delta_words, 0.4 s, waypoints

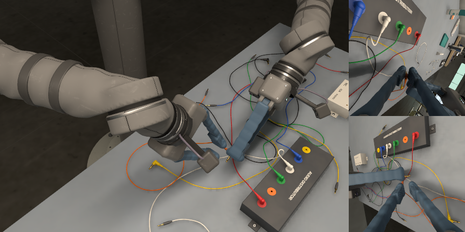R 78 518 373, 53 80 29, -52 58 -63, 11. L 124 530 370, -53 61 -59, -32 -78 -53, 6. Camera 594, 0 75 66, 100 0 0

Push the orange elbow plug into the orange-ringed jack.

R left 23 up 2 near 66 tipaway 0 open 3 L right 0 close 6
